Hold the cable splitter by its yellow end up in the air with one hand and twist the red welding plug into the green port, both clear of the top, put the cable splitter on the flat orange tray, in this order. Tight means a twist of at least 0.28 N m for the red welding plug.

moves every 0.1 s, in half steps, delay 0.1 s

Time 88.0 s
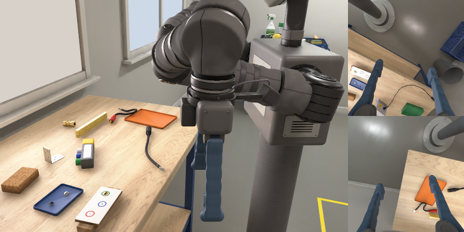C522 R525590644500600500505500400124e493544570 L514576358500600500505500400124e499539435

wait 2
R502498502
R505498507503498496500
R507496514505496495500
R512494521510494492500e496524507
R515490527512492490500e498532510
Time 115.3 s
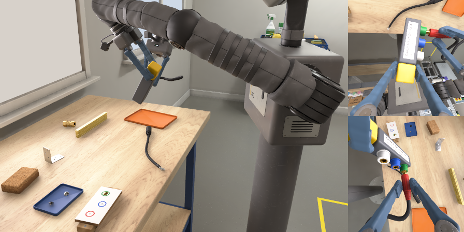C522 R476585540477587456407493535020e536554634 L482567511556583500534477591043e507522455

R500500498503498507500
R500500498497500495500
R498500498498502491500
hold
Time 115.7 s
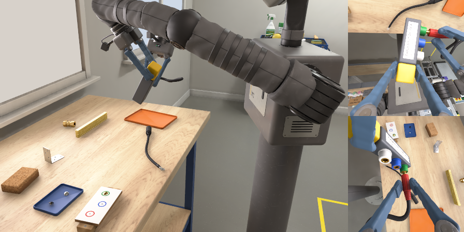C522 R476585540474586457407490534020e537554635 L482567511556583500534477591043e507522455

hold
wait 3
R500498498
R499500496500500498500
R497500493
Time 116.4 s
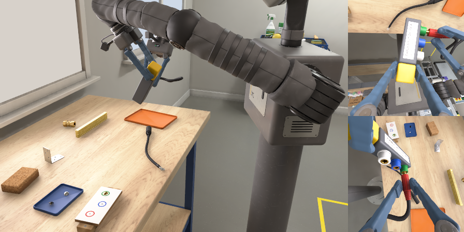C522 R476585539475587457407491535020e536554634 L482567511556583500534477591043e507522455

R498502491
R498502491500500502500
R498502489
R498500491500500500500
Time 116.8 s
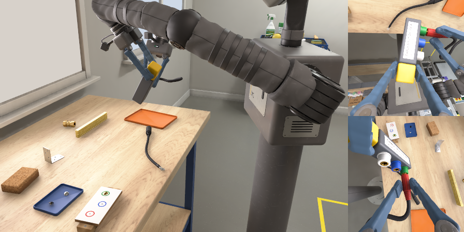C522 R475586538475587457407491535020e535554633 L482567511556583499534477591043e507522455

R498500491
hold
hold
hold
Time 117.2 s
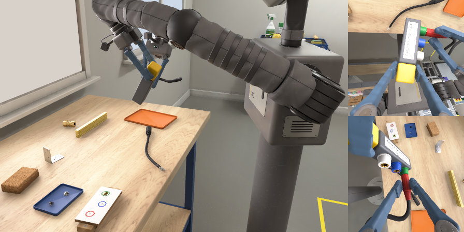C522 R475586537476587457407491535020e534554633 L482567511556583499534478592043e507522456

hold
R500498500499502496500
R502498502496504489500
R500498502492506478500
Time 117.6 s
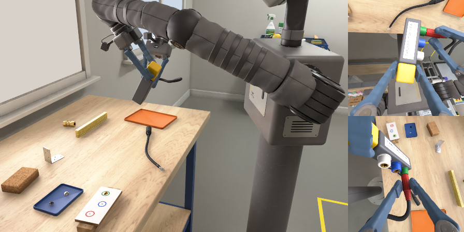C522 R475586537477587457407492535020e533554633 L482567511556583499534478592043e507522456

R500500500488508469500
R498500500487510463500
R500500500485510460500
R500500500485510460500
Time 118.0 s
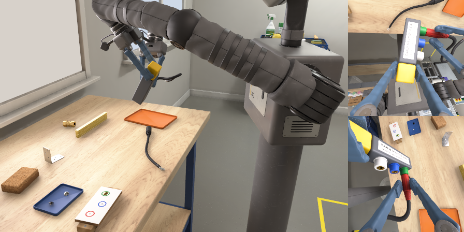C522 R475586537491587452409512539020e531554631 L482567511556583499534478591043e507522456

R500500500485510460500
R500500500485510460500
R500500500485512460500
R500500500484512460500
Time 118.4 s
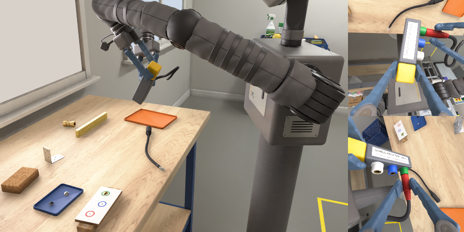C522 R475586537508583444417537542020e528556629 L482567511556583500534478591043e507522455

R498500500484510460500
R498500500485510460500
R498500500485510460500
R500500500485510460500 L500498500502500498500
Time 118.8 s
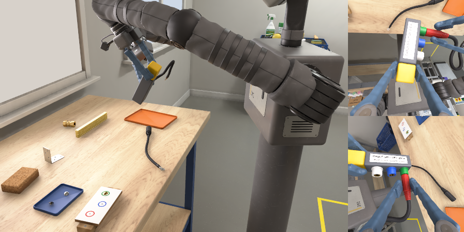C522 R474586537524573436432559542020e525559627 L482567511556583499534478591043e507522456

R500502500486510458500
R500502500486512458500
R500502500485512460500
R500500500485510460500
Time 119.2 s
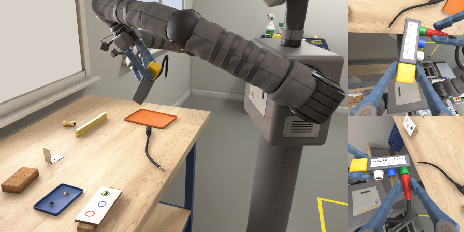C522 R474586537536559428451578540020e523562625 L482567511556583500534477591043e507522456

R500500502485510460500
R500500500485510460500e495518495
R500502500485510460500
R500502500485510460500
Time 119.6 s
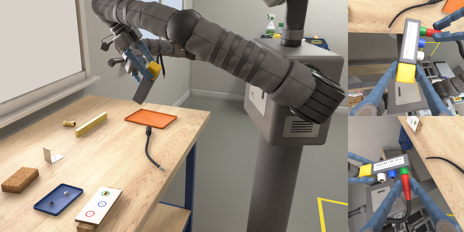C522 R475586538545541420477591534020e521567623 L482567511557582500534477591043e507522456

R500502500485510460500
R500500500486510458500
R500500500485510460500
R500500500485510460500
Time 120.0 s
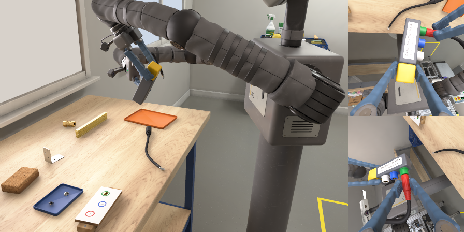C522 R475587538547524415499596527020e522571623 L482567511557582500533477591043e507522456

R500502500485510460500
R502502500485510460500
R500502500487510463500
R500500500490508469500
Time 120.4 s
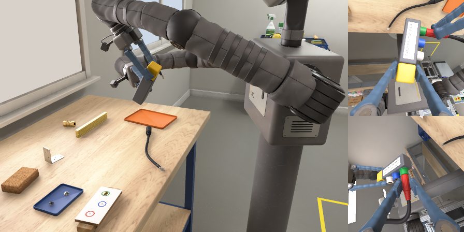C522 R475587538546505411523596518020e523576623 L482567511557582500533477591043e507522456

R500500500492506478522
hold
hold
R500500500500500498500
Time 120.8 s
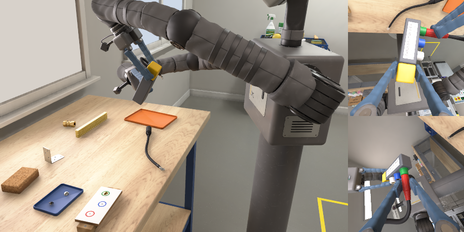C522 R475587538543496410535593512028e525579624 L483567511557582500534477591043e507522456

L498496500504500501500
hold
hold
R502500500499496504500
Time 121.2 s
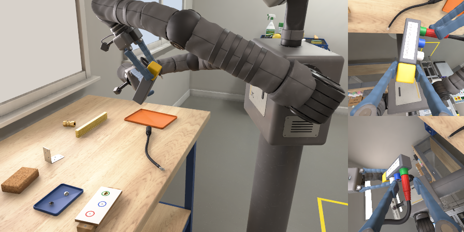C522 R475587538543495410536592513043e525579624 L482567511557582500534477591043e507522455

R502498500500492508500
R502498498501484515500
R503498495502476521500
R505500495503472525500
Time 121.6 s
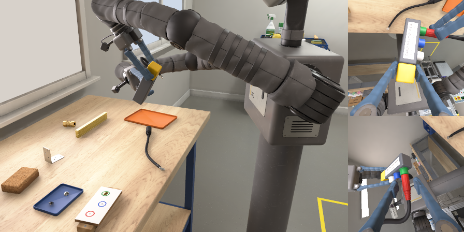C522 R475587538548498412530594515043e523579622 L483567511557582500534477591043e507522455

R505500495505468527500
R507502495507468526500
R505500495507466526500
R505500495509466526500
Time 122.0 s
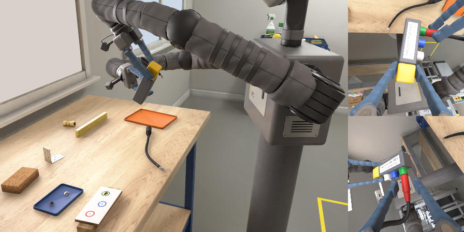C522 R476587537563509423512597521043e515576615 L483567511557582500534477591043e507522455

R505500497511468527500
R505500497513472529500
R504502499512476531500
R502502498514480533500
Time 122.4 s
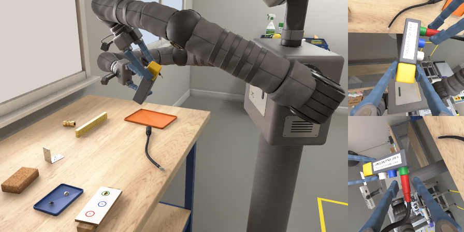C522 R476587536573524436492596527043e508570608 L482567511557582500534477591043e507522455

R500502500515486536500
R500502500515488538500
R500502502515492536500
R500502502513494529500
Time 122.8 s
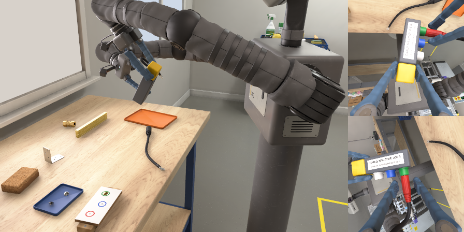C522 R477588536570547446467588534043e506561607 L482567511557582500534477591043e507522455

R498500502508496522500
hold
hold
hold
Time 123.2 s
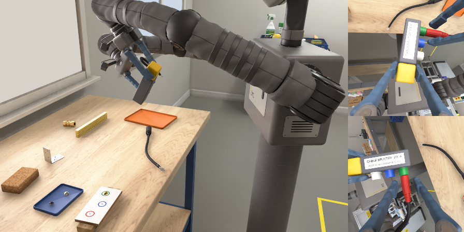C522 R476588536566555449458583536043e507559608 L482567511557582500534477591043e507522455

R504500499502498500494
R505500497502498498460
R505500497502498498460
R502500498500500500463
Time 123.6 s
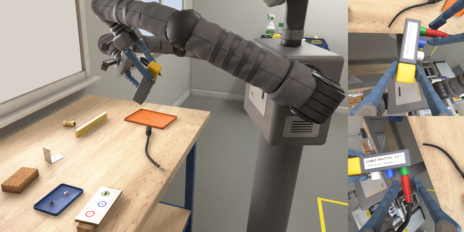C522 R477588536567555450458583536027e507559608 L483567511557582500534477591043e507522455

R502498500500500500500 L500498502
hold
R500498498499502496500
R500498498496502491500
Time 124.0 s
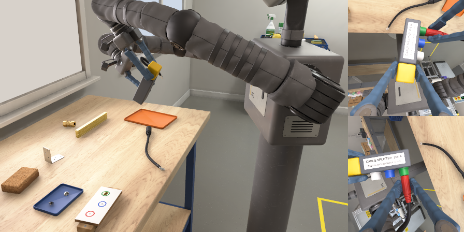C522 R477588536567556450458583537020e507559608 L483567511557582500534476591043e507522455

R500496498493504482500
R500494498491506474500
R501494496488508469500
R503494496486508467500
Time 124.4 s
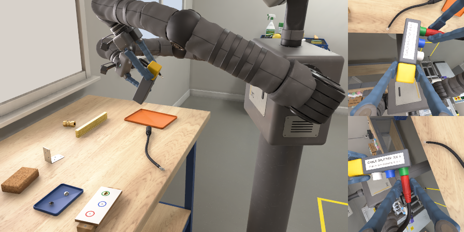C522 R477587536571546447469589534020e506561607 L483567511557582500534476591043e507522455

R503492496487510465500
R501490496487510465500
R501490496487510465500
R501490496485508464500
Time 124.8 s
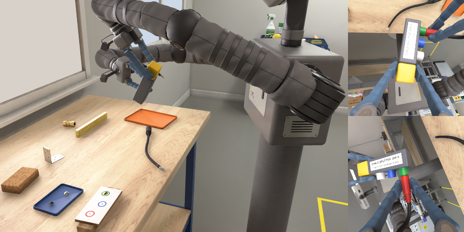C522 R477587536575527440489595529020e506566606 L483567511557582500534476591043e507522455

R501490496485508464500
R501490496485510462500
R501492496485510462500
R501492496485510462500
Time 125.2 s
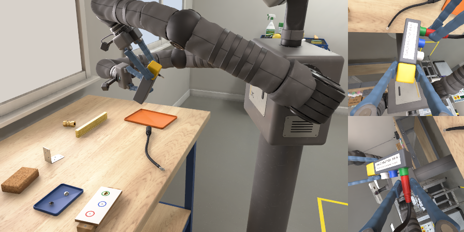C522 R477586536575507435510597522021e506572605 L483567511557582501533476591043e507522455

R499492496485510462500
R499490496485510462500
R499490496485508462500e515534509
R499490496485508464500e516528509
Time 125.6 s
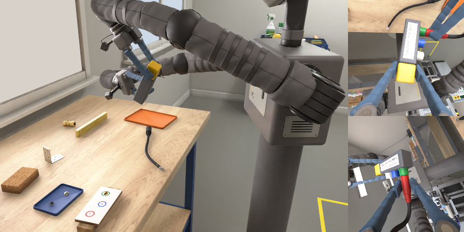C522 R477586535571487431530594514021e509579606 L483567511557582501533476591043e507522455

R499492496487506471500
R500494498492504480500
R502498500494502489500
R502502502
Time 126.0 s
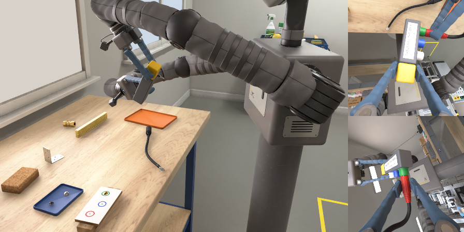C522 R477586535566472430545589507021e511584607 L482567511557582501533476591043e507522455

R501502504
hold
hold
hold
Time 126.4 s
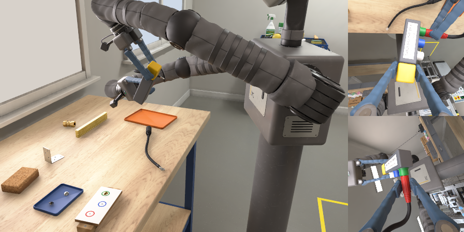C522 R477586536565471430546589506020e511584608 L482567511557582501534476591043e507522455

hold
R500500500498502498516
hold
hold
hold
